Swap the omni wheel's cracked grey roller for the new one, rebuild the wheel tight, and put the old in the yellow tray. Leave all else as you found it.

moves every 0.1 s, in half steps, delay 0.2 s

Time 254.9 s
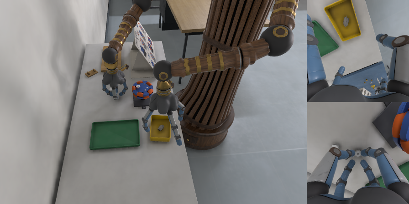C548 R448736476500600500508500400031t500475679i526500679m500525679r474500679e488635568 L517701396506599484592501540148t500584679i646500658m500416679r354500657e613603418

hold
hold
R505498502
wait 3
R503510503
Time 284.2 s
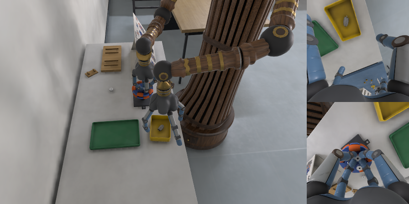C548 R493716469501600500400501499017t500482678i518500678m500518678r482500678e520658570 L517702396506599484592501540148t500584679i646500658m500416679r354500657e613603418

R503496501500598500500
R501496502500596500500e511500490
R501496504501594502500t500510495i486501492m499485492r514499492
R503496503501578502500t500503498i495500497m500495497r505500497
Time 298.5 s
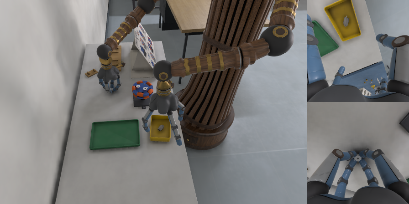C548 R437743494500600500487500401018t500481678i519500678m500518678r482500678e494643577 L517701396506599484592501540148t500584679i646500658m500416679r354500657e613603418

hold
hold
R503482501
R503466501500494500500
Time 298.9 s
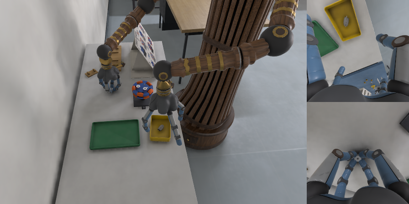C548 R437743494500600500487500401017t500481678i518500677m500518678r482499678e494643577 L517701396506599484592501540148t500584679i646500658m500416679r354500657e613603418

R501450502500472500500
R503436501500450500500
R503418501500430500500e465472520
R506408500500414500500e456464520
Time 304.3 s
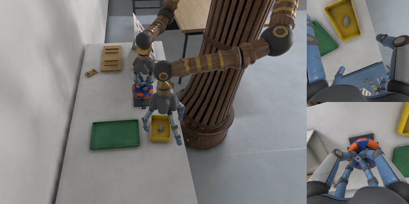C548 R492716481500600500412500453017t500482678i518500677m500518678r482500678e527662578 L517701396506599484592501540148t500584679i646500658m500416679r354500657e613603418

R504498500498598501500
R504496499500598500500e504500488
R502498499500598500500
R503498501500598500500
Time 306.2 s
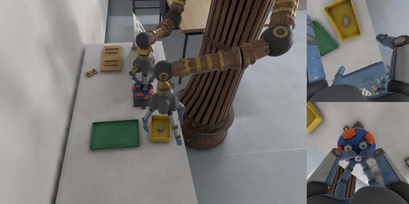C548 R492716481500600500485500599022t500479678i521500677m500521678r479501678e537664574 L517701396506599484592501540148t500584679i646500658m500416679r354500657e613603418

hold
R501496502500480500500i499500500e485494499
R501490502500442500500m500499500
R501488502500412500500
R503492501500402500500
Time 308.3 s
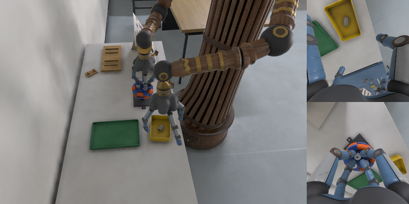C548 R492714480499600500533500406026t500477679i523500679m500523679r477500678e512656583 L517702396506599484592501540148t500584679i646500658m500416679r354500657e613603418

R499498503500392500500
R501498502500394500500
R501496502499394498500
R501496502499392498500
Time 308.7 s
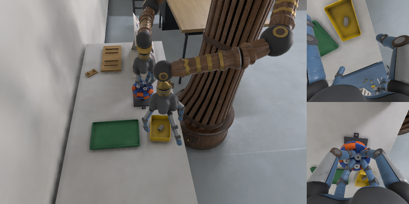C548 R492715481499600500588501452027t500477679i523500679m500524679r477500678e501650585 L517701396506599484592501540148t500584679i646500658m500416679r354500657e613603418

R501498502500392500500e437444491
R503498501500394500500
R500502500499394498500
R502506499499400498500t500503500i496500500m500496500r503500500
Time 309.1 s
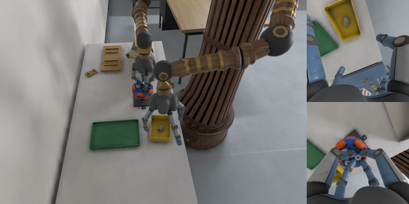C548 R492715481499600500590501543027t500477679i523500679m500524679r477500678e485636585 L517701396506599484592501540148t500584679i646500658m500416679r354500657e613603418

R503504501499420498500t500505500i495500500m500495500r504500500
R501502502499446498500i495500500m500495500
R501500502500474500500t500501500i497500499m500498499r501500500
Rt500505497i490500494m500490494r508500495
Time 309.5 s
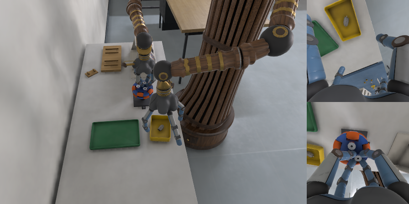C548 R492716481500600500548500588020t500481679i520500680m500521680r480500679e477627583 L517701396506599484592501540148t500584679i646500658m500416679r354500657e613603418

Rt500510494i483500490m500483490r516501491
Rt500511493i482500489m500483490r517501490
Rt500510494i484500491m501485492r515500492
Rt500508495i486500492m501487493r512500493
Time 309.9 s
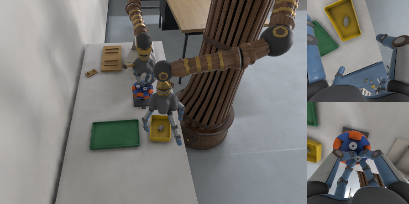C548 R492716481500600500546500589017t500482677i518500678m500519678r482500677e477627583 L517701396506599484592501540148t500584679i646500658m500416679r354500657e613603418

R502496499
hold
R504494499m500487493
Rt500509495i483500490m500484491r515500492
Rt500511494i481500489m500482490r516500491
Rt500512493i480500488m500481489r518500490
R502496499500534500500
R502496499500578500500
R502494499498602501500r518499490
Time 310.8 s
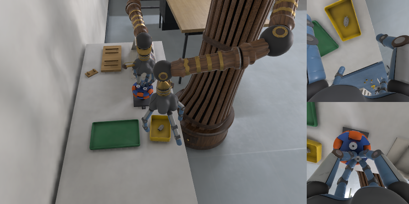C548 R492716481500600500555500583017t500482677i518500678m500519678r482500677e478629583 L517701396506599484592501540148t500584679i646500658m500416679r354500657e613603418

R504496500498608501500
R504496500498610501500
R504494499500610500500
R504494499500610500500
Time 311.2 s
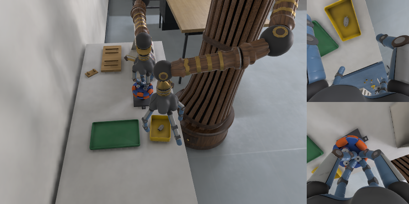C548 R492716481500600500598500518017t500482677i518500678m500518678r482500677e489641586 L517701396506599484592501540148t500584679i646500658m500416679r354500657e613603418

R504496499501608502500
R504494499501608502500
R504494499501610502500
R504496499499610503500e552528485
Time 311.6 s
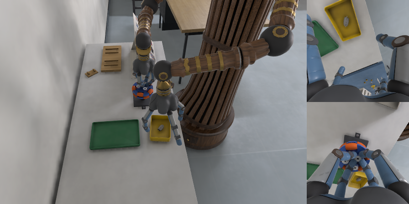C548 R492716481501600500579500439017t500482677i518499678m500518678r482499677e503651585 L517701396506599484592501540148t500584679i646500658m500416679r354500657e613603418

R504494500499608503500m499483490r517499489
R503494501500608500500
R502494499500608500500
R504494500501608502500e536514482
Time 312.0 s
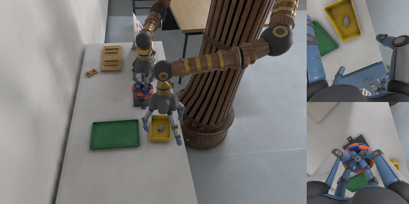C548 R492716481501600500508500400017t500481678i518499678m500517678r482499677e515658582 L517701396506599484592501540148t500584679i646500658m500416679r354500657e613603418

R504494500499606503500
R502494499499604503500
R503494501500604500500
R504494500500602500500e516504486
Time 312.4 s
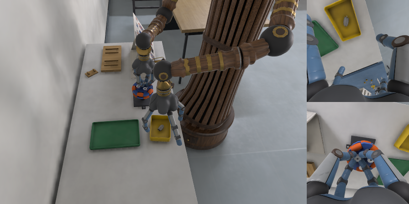C548 R492716481500600500432500426017t500481678i518500678m499517678r482498677e525661579 L517701396506599484592501540148t500584679i646500658m500416679r354500657e613603418

R504494499499600503500
R504494500499600503500
R504494500498598501500
R503494501500598500500
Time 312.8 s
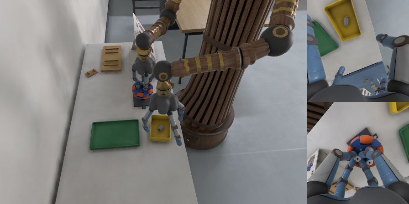C548 R492716481500600500400500495017t500482677i517500678m499518678r481499677e530663577 L517702396506599484592501539148t500584679i646500658m500416679r354500657e613603418

R503494501500598500500e504498488
R504494500498598501500
R504494500498600501500
R504494500500598500500t500511494i483499490m501484491r517499490
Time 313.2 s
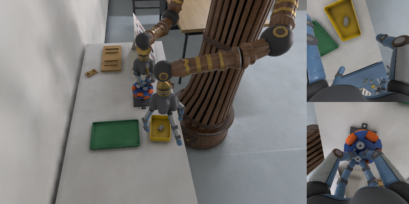C548 R492716481500600500424500565017t500482677i517500678m499518678r481499677e534664575 L517702396506599484592501540148t500584679i646500658m500416679r354500657e613603418

R504494500500584500500t500505497i492499496m500493496r508500496
R504494499500566500500t500499500i500501500m499500500r499500500
R504494499500540500500i501500500m499501500
Rt500498500m499501500r498499500
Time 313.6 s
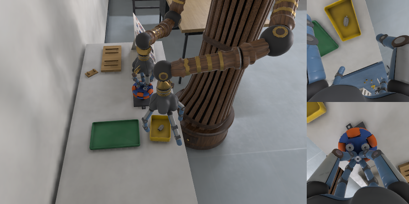C548 R492716481500600500478500598019t500482677i519500679m500520678r481500678e536664574 L517701396506599484592501540148t500584679i646500658m500416679r354500657e613603418

Ri500500499
Rt500499500m499499499
R501498504r501500500
R501494504500472500500m499498498r501500500e485498501
R501488504501430502500i498500499m499497498
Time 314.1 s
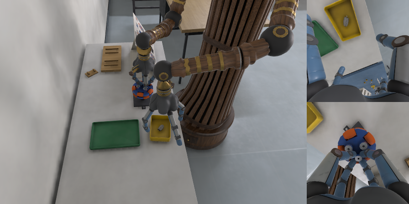C548 R492716480500600500484500599023t500480677i521501679m499522679r479499678e537664574 L517702396506599484592501540148t500584679i646500658m500416679r354500657e613603418

R501488502501408502500
R501494502500402500500m500499500
R501498502499402498500e476492505
R501498502500402500500i500499500m501501501
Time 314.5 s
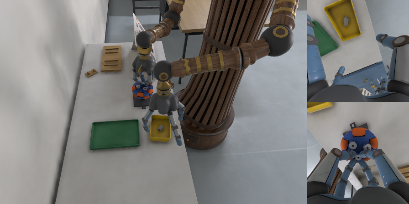C548 R492714480499600500436499577021t500480677i520501678m498520677r480499677e534664575 L517701396506599484592501540148t500584679i646500658m500416679r354500657e613603418

R499498503500402500500
R501498502500404500500t500499500i503500500m501502500r499500500
R501498502500404500500t500499501i503500501r498500501e470492505
R501498504502402499500t500499501
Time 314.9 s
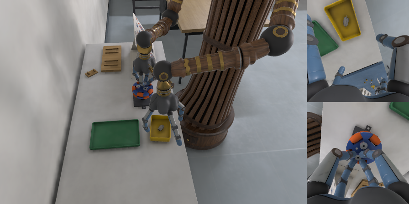C548 R492714480499600500401499511021t500480677i519500678m499521678r480499677e531663577 L517702396506599484592501540148t500584679i646500658m500416679r354500657e613603418

R500498504502402499500t500499501m500501501
R501500502500402500500t500499500i501500500r499501500
R501498502500400500500t500499500i501500500r499501500e460486506
R501498502502398499500t500499500m501501500
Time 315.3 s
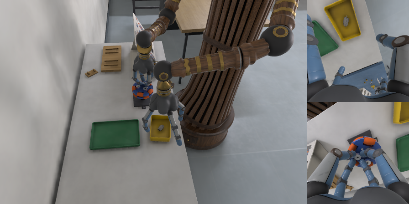C548 R492714481499600500421499439025t500478678i522500679m499522678r478499678e526662579 L517702396506599484592501540148t500584679i646500658m500416679r354500657e613603418

R499498503502398499500
R501498502499396498500e452478507
R501498502499394498500r499500500
R501498504500394500500
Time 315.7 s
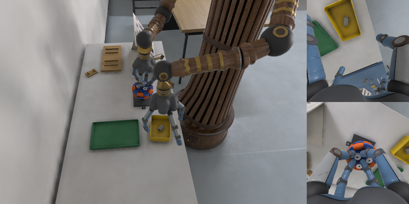C548 R492714480499600500478500402026t500477678i523500679m500523679r478500678e519659581 L517701396506599484592501540148t500584679i646500658m500416679r354500657e613603418

R501498504500394500500e438466506
R501498502502392499500
R501498502502392499500
R501498502499394498500
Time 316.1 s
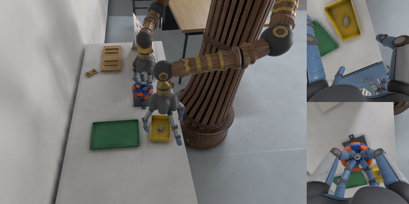C548 R492714481499600500565500424027t500477678i523500679m500524679r477500678e504651584 L517701396506599484592501540148t500584679i646500658m500416679r354500657e613603418

R501496502499394498500
R501496502500392500500
R501496502500392500500
R500500500499394498500
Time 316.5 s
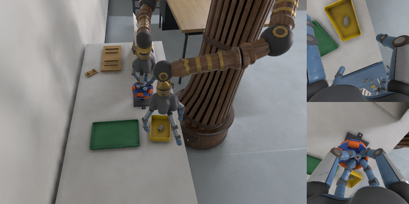C548 R492714481499600500600501498027t500477678i523500679m500524679r477500678e491642586 L517702396506599484592501540148t500584679i646500658m500416679r354500657e613603418

R502504499499394498500
R503506501500406500500t500504500i495500500m500495500r504500500
R501504502500428500500
R501502502499454498500t500504500i495500500m500495500
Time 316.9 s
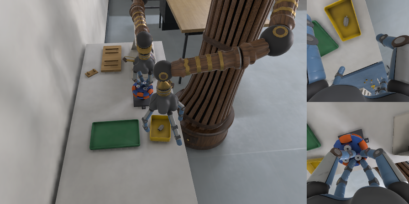C548 R492715481499600500569501572027t500477678i523500679m500523679r477500678e480631584 L517701396506599484592501540148t500584679i646500658m500416679r354500657e613603418

R503498501499482498500t500499500i499500499m500499499r501500500
R503498501t500505497i491500495m500491495r508500496
Rt500511494i483499490m500483490r516500491
R503498501500500500500t500514492i478499487m500479488r520500488
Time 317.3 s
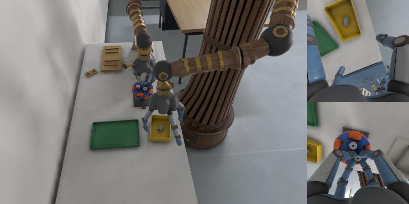C548 R492716481499600500546500589021t500480679i520500679m500520679r480500679e478628583 L517701396506599484592501540148t500584679i646500658m500416679r354500657e613603418

R503498501500524500500t500508495i486499492m500487493r512500493
R502496499500570500500
R502496499500600500500t500509495i485500491m500486492r512500493
R503496501498608501500t500510495i482500490m499484491r514499492
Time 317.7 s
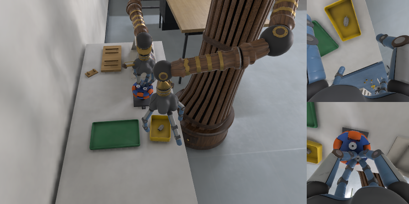C548 R492716481500600500559500581017t500482677i519500678m500518678r482500677e481632584 L517702396506599484592501540148t500584679i646500658m500416679r354500657e613603418

R503496501498608501500t500512493i480501488m499482489r516499490e547546500
R503496501500610500500t500513493m499481489r517499490
R502496499501610502500i480501488m499482489
R503496501501608502500
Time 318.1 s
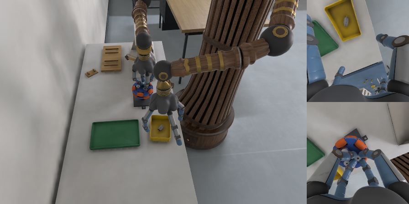C548 R492716481500600499598500522017t500481678i519499678m501518678r482500677e489640586 L517701396506599484592501540148t500584679i646500658m500416679r354500657e613603418

R503496501500608500500
R503496501500610500500
R503496501501610502500
R503496501499608503500e549526482
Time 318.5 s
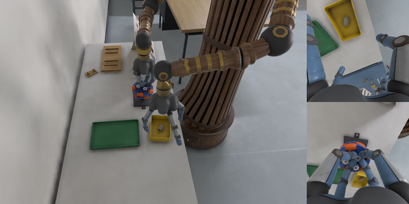C548 R492716481501600500575499434017t500482678i519499678m501518678r482500677e506653584 L517701396506599484592501540148t500584679i646500658m500416679r354500657e613603418

R503496501499608503500
R503496501501608502500
R503496501500608500500
R503496501498606501500e532512484
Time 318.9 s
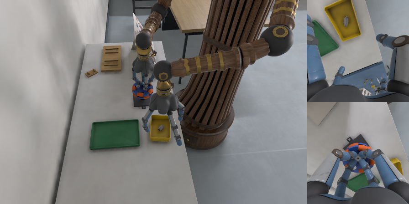C548 R492716481500600500501500400017t500482678i518499678m500518677r482500677e518659581 L517701396506599484592501540148t500584679i646500658m500416679r354500657e613603418

R504496500499604503500
R503496501501604502500
R503496501500602500500r517498490
R503496501498600501500
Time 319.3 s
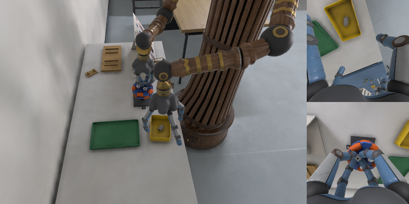C548 R492716481500600500428500431016t500482678i518500678m500518678r482500677e526662579 L517701396506599484592501540148t500584679i646500658m500416679r354500657e613603418

R503496501499600503500e511502490
R503496501501600502500
R503496501500598500500
R503496501498598501500
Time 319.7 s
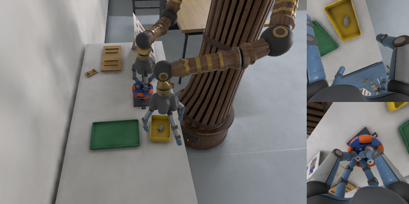C548 R492716481500600500400500501016t500482677i518500678m500518678r482500677e531663577 L517701396506599484592501540148t500584679i646500658m500416679r354500657e613603418

R503496501498598501500
R503496501498596501500
R503496501500596500500
R503496501500588500500t500506496i490500494m500490495r509499495e498498490
